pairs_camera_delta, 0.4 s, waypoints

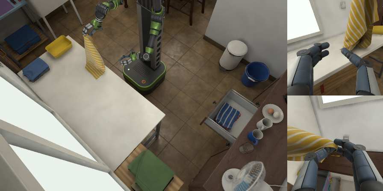R -455 -477 1522, -71 70 -4, -21 -26 -94, 0, tips 0 -4 141, 12 5 144, -12 6 144. L -198 -305 1726, -92 37 -14, -36 -66 66, 30, tips 0 24 145, 12 -23 147, -12 -23 147. Base. Camera 1827, -3 -42 -91

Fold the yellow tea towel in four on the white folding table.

R: position x=-1 y=+2 z=+0 rotation rx=+0.1 ry=+0.1 rz=+0.0 thumb thumb_x=+0 thumb_y=+16 thumb_z=-9 index index_x=+0 index_y=-12 index_z=-6 middle middle_x=+0 middle_y=-13 middle_z=-7 | L: position x=-1 y=+2 z=+0 rotation rx=+0.1 ry=+0.1 rz=+0.0 thumb thumb_x=+0 thumb_y=-1 thumb_z=+0 index index_x=+0 index_y=+0 index_z=+0 middle middle_x=+0 middle_y=+0 middle_z=+0 | base forward=+0 left=+0 turn_left=+0.0
